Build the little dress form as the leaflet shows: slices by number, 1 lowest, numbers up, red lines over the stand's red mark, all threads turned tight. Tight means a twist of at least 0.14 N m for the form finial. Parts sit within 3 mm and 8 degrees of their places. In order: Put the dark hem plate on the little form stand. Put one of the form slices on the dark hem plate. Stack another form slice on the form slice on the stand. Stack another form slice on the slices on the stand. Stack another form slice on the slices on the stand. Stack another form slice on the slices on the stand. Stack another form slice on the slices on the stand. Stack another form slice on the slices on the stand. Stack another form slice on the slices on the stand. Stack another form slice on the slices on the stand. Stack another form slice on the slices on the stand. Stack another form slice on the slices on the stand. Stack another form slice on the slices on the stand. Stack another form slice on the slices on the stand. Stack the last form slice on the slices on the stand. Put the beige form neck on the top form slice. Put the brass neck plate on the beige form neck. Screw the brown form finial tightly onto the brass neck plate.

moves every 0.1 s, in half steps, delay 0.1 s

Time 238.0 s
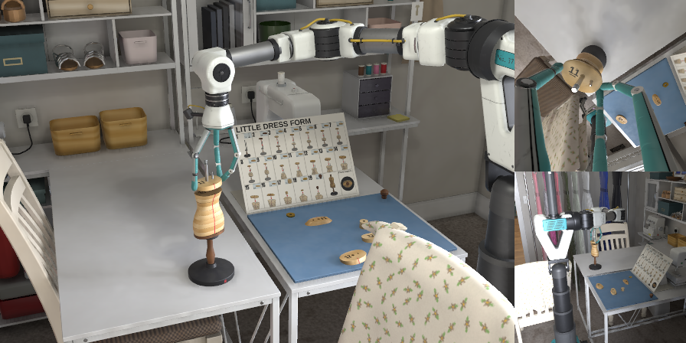C523 R470665624500600500573500569051t500415700i504503699m495502699e545583672

hold
hold
hold
R502498499
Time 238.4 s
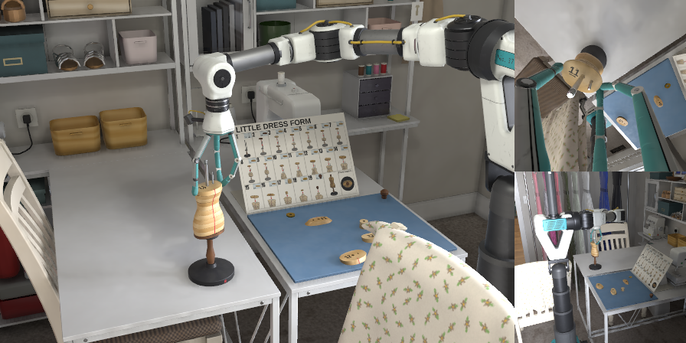C523 R470668624500600500573500569051t500415700i504503699m495502699e545584672

hold
hold
Rt500502501i504502500m497502500
hold
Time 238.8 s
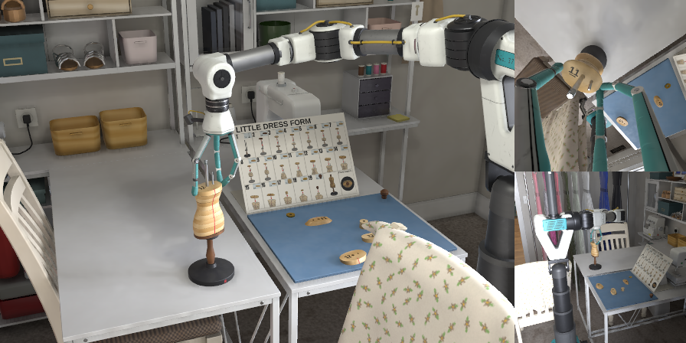C523 R470668624500600500573500569051t500415700i504503699m495502699e545584672

hold
Rt500502502i503500501
Ri501499500
Ri500499500
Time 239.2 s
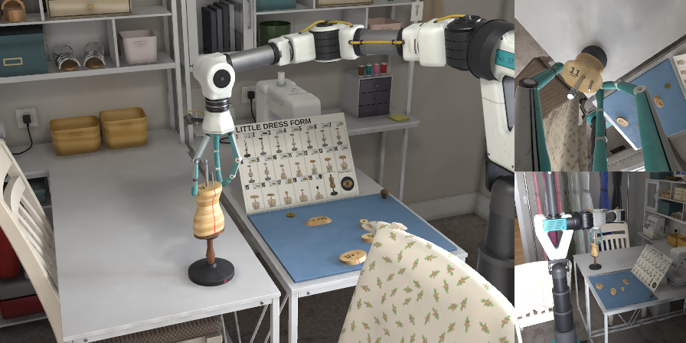C523 R470668624500600500573500569057t500414701i508505700m492504699e545584672

Rt500498500
Rt500496499i499499500
Rt500494498
Rt500495499
hold
Rt500498500
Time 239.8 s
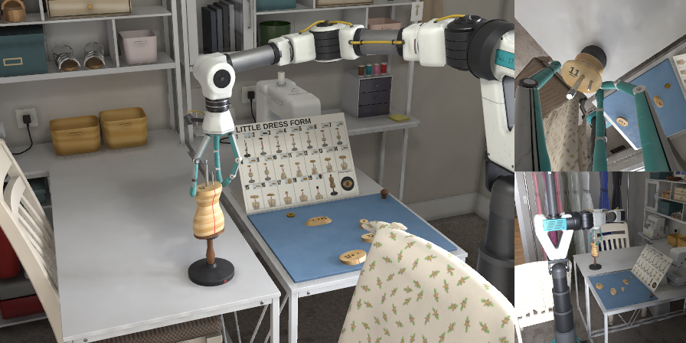C523 R470668624500600500573500569061t500407700i507504700m492504699e545584672

Rt500497499
hold
R504488499
R507472500
R506444501
R506412501
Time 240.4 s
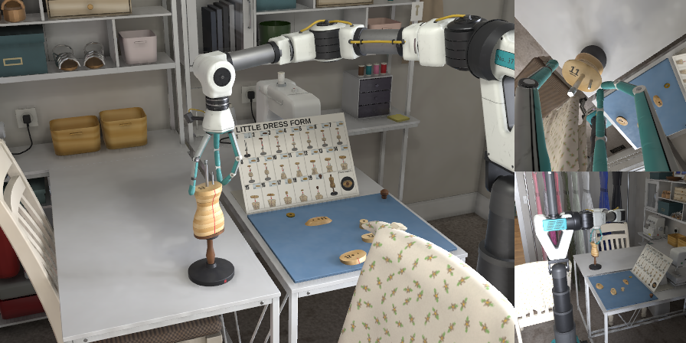C523 R470667625500600500573500569062t500404699i507504700m492504699e545584672

R503388498t500499500
R505378497e498458501
R503386498t500499500e496460498
R504410499t500499500e495466496
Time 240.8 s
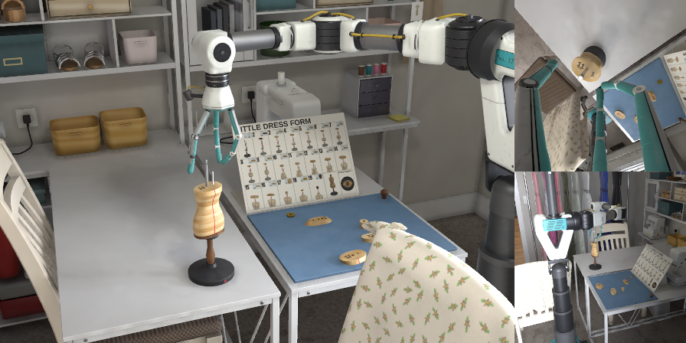C523 R470650625500600500573500569063t500403699i507504700m492504699e546579673

R504440499
R503466498
hold
hold
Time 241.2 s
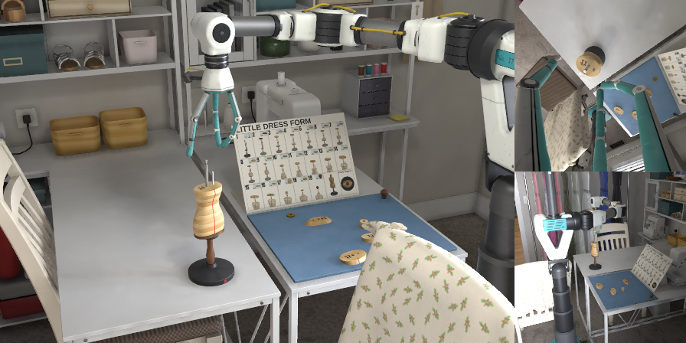C523 R470640625500600500573500569064t500402699i507504700m492504699e546574673

hold
R504498499
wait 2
B497503500
B489511501
B481520502
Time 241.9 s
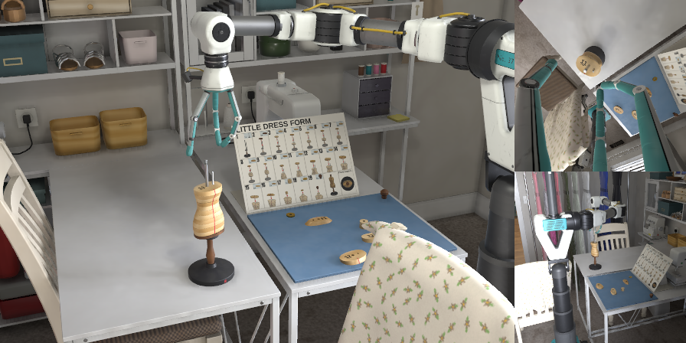C523 R470640625500600500573500569064t500402699i507504700m492504699e546574673

B479524502
B486518501
hold
hold
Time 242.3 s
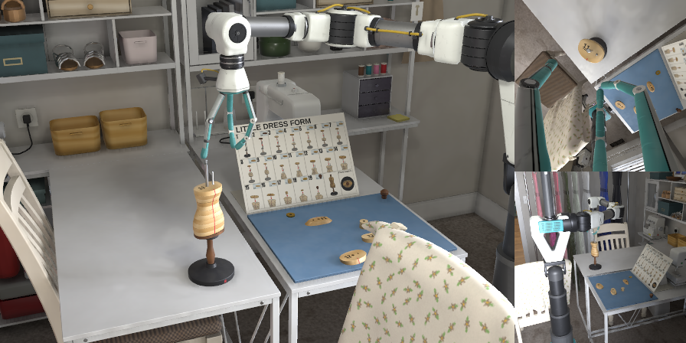C523 R480640619500600500572500569064t500402699i507504700m492504699e555574667

hold
hold
hold
hold
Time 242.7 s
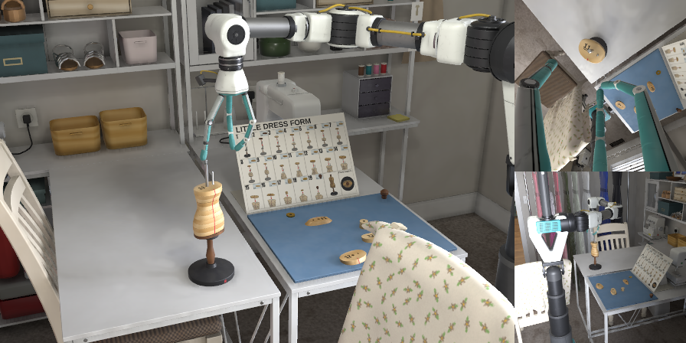C523 R480640619500600500572500569064t500402699i507504700m492504699e555574667

hold
hold
hold
hold
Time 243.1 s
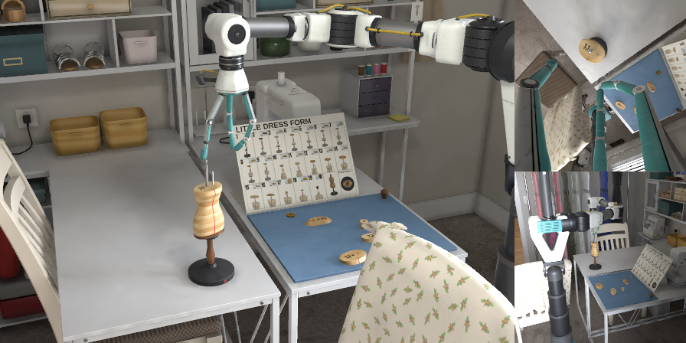C523 R480640619500600500572500569064t500402699i507504700m492504699e555574667

hold
hold
R523496502
R546496508500502500500
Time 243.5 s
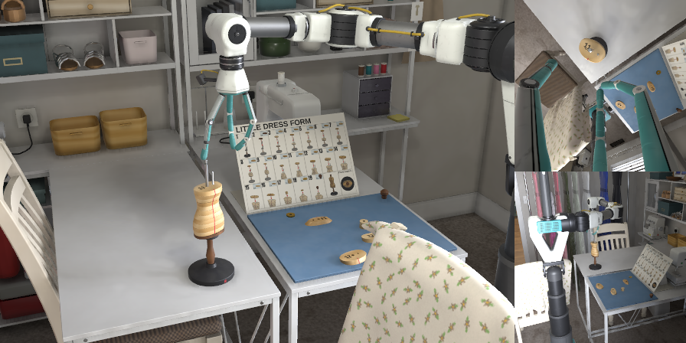C523 R480640618500600500572500569064t500402699i507504700m492504699e555574667

R586494518500504500500
R620498527500506500500
R648508533500506500500
R663524535500508500500
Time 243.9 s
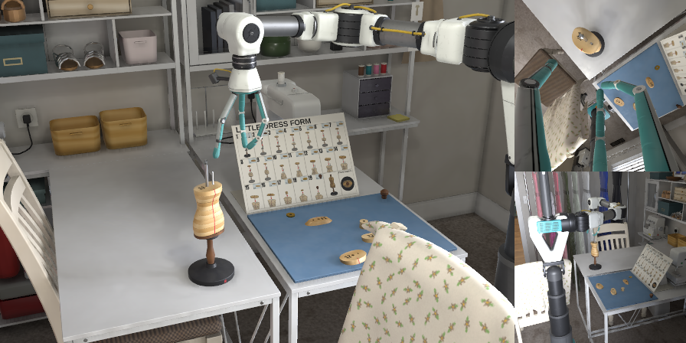C523 R487640620500600500573500568064t500402699i507504700m492504699e562574675

R666546535499508498500
R662568533499508498500
R650592529499508498500
R639610527499508498500
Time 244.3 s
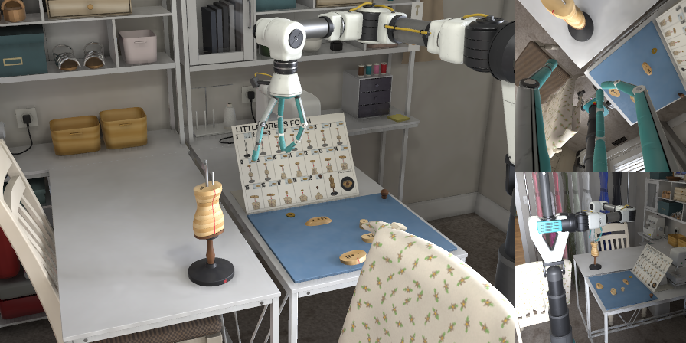C523 R515646627499600501576501565064t500402699i507504700m492504699e579576689

R625626524499508498500
R618634524499508498500
R612638522499508498500
R612640522499508498500
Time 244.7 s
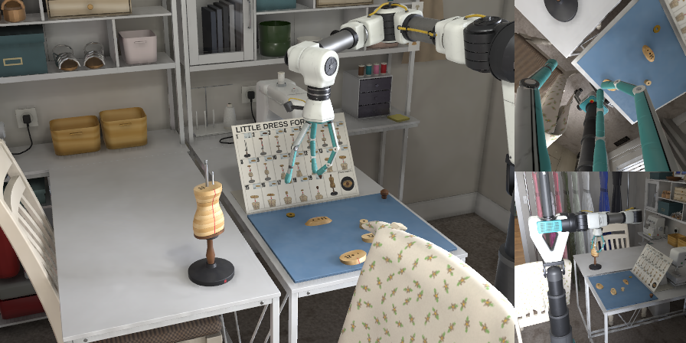C523 R534663631499600500579501562064t500402699i507504700m492504699e593576697

R610640522499508498500
R610640522499508498500
R610642522500508500500
R608642523500508500500
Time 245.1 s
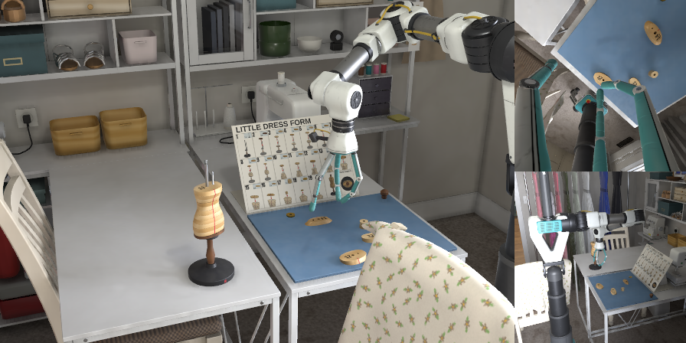C523 R553689635500600500582500557064t500402699i507504700m492504699e599576699

R599638519
R582630516498506501500
R556606509
R534580504500504500500
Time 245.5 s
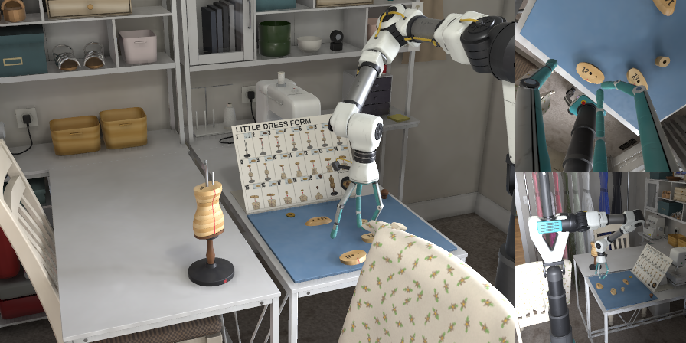C523 R569712639500600500584500554064t500402699i507504700m492504699e596579698

R516546502500502500500
hold
hold
hold
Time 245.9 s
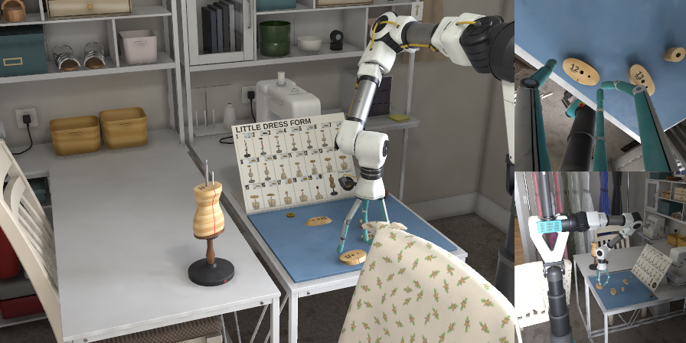C523 R573722640500600500585500553064t500402699i507504700m492504699e592584696

R503498498
hold
hold
hold
R502498496
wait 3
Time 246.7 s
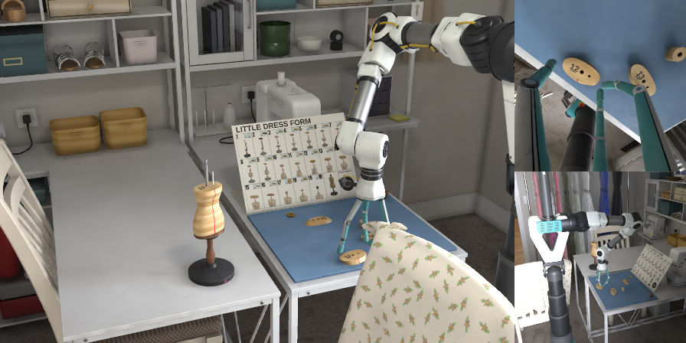C523 R573722639500600500585500553064t500402699i507504700m492504699e592584696

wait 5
R502510496
R501522494
R501534494
R502538496500502500500
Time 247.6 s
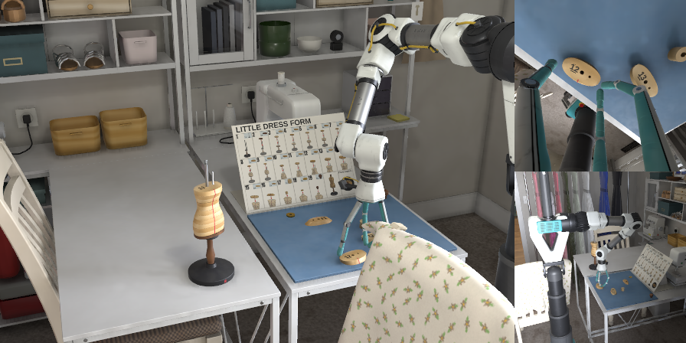C523 R573724639500600500585500553064t500402699i507504700m492504699e591585696

R502532496
R503524498
R503514498
hold
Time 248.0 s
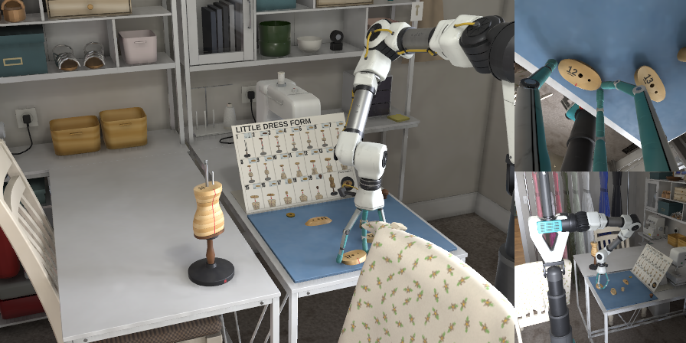C523 R572729639500600500585500552064t500402699i507504700m492504699e588588694

hold
hold
Rt500504500i498499500m502499500
Rt500506500i496498500m504498500
Rt500506500i496498500
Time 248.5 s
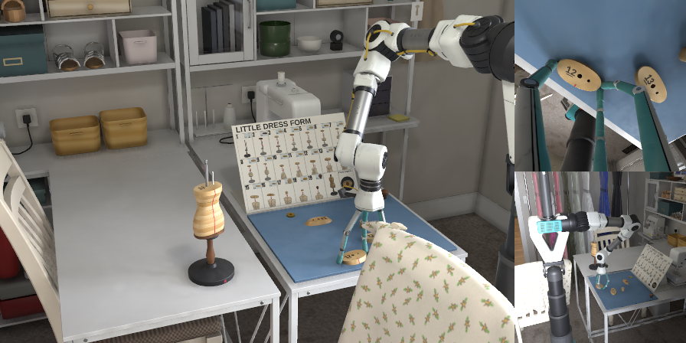C523 R572730639500600500585500552062t500403699i507504699m493504699e588589693

Rt500500501i499500500m504498500
Rt500505502i494497497m505497498
Rt500510503i490494496m508495496
Rt500509502
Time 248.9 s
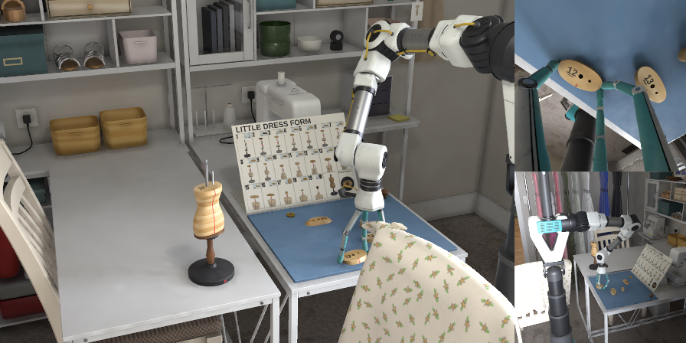C523 R572730639500600500585500552059t500405699i507504700m495503700e588589693

Rt500508502
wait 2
R503480498i491495496
R501458497500498500500
R490422495
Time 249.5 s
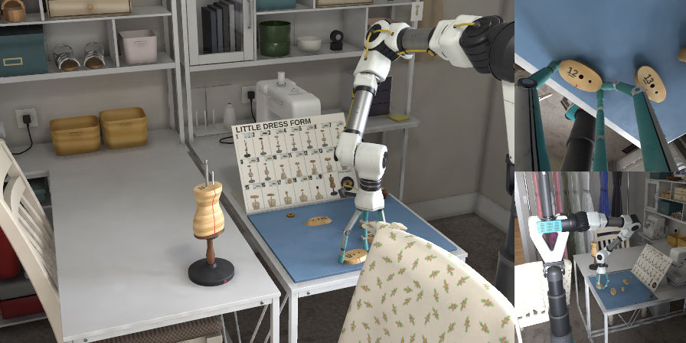C523 R572729639500600500585500552056t500408700i505504699m496503699e588589694

R475394490500496500500
R445374485500494500500
R423364481500494500500
R407360477500494500500
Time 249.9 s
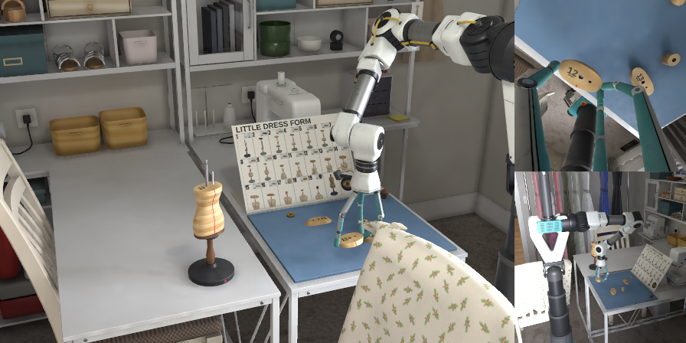C523 R567713638500600500584500554056t500408700i505504699m495503699e594582697

R400360474500494500500
R397360474500492500500
R397360474
R397360474500494500500
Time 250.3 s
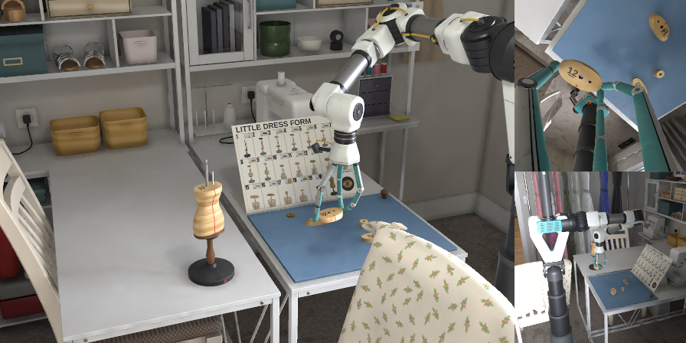C523 R553694634500600500582500557056t500408700i505504699m495503699e596577698

R397360474500494500500
R397360474500492500500
R395360475
R390366474500494500500
